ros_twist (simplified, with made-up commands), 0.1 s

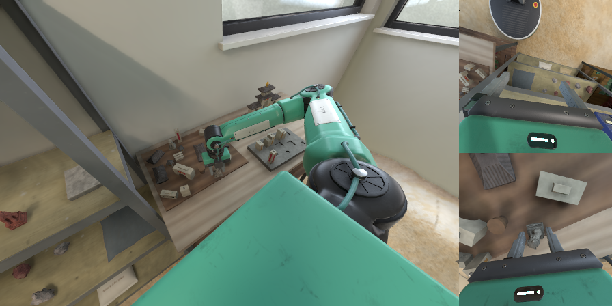R 463 -284 890, 0 0 -100, -39 -92 0, 44. L 316 279 1222, 0 0 -100, 0 100 0, 110. Base. Head -41 48. Camera 114 -52 1479, 50 -44 -75, -66 -75 0

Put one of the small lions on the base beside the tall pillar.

right_twist: {linear: {x: -0.002, y: 0.009, z: -0.020}, angular: {x: 0.00, y: 0.00, z: 0.00}}
right_gripper: {position: 0.044}
left_twist: {linear: {x: 0.000, y: 0.000, z: 0.000}, angular: {x: 0.00, y: 0.00, z: 0.00}}
left_gripper: {position: 0.110}
cmd_vel: {linear: {x: 0.000, y: 0.000}, angular: {z: 0.00}}
head: {pan: 0.00, tilt: 0.00}
